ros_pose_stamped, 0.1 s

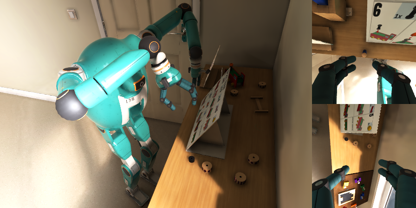R 498 -79 400, 41 13 -90, 79 45 43, 68, tips 0 -43 145, 12 42 146, -12 41 147. L 260 388 113, -3 5 -100, 34 -94 -6, 38, tips 0 28 146, 12 -26 146, -12 -27 146. Base. Camera 868 -584 907, -55 55 -62, 76 64 -11
right_pose: {position: {x: 0.4980, y: -0.0785, z: 0.4003}, orientation: {x: 0.499, y: 0.838, z: 0.168, w: 0.147}}
right_gripper: {position: 0.0677}
right_thumb: {thumb_x: 0.0000, thumb_y: -0.0433, thumb_z: 0.1449}
right_index: {index_x: 0.0115, index_y: 0.0416, index_z: 0.1463}
right_middle: {middle_x: -0.0115, middle_y: 0.0414, middle_z: 0.1467}
left_pose: {position: {x: 0.2597, y: 0.3880, z: 0.1128}, orientation: {x: -0.984, y: -0.173, z: 0.012, w: 0.029}}
left_gripper: {position: 0.0375}
left_thumb: {thumb_x: 0.0000, thumb_y: 0.0281, thumb_z: 0.1455}
left_index: {index_x: 0.0115, index_y: -0.0265, index_z: 0.1462}
left_middle: {middle_x: -0.0115, middle_y: -0.0266, middle_z: 0.1465}
base: {forward: 0.0000, left: 0.0000, turn_left: 0.000}

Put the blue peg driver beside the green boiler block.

right_pose: {position: {x: 0.4980, y: -0.0786, z: 0.4003}, orientation: {x: 0.499, y: 0.838, z: 0.168, w: 0.147}}
right_gripper: {position: 0.0683}
right_thumb: {thumb_x: 0.0000, thumb_y: -0.0435, thumb_z: 0.1449}
right_index: {index_x: 0.0115, index_y: 0.0419, index_z: 0.1463}
right_middle: {middle_x: -0.0115, middle_y: 0.0418, middle_z: 0.1467}
left_pose: {position: {x: 0.2588, y: 0.3879, z: 0.0868}, orientation: {x: -0.985, y: -0.172, z: 0.010, w: 0.030}}
left_thumb: {thumb_x: 0.0000, thumb_y: 0.0282, thumb_z: 0.1455}
left_index: {index_x: 0.0115, index_y: -0.0266, index_z: 0.1461}
left_middle: {middle_x: -0.0115, middle_y: -0.0266, middle_z: 0.1464}
base: {forward: 0.0002, left: 0.0001, turn_left: 0.000}
